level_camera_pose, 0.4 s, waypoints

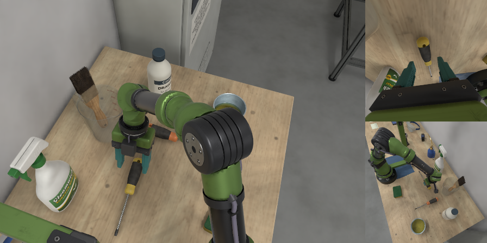R -98 758 340, -7 95 -29, 97 0 -23, 57. Camera 1732, 4 85 53, 100 -4 0
R476689335493595471597500477057

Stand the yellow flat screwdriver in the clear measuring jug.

R475703335493595471597500477057
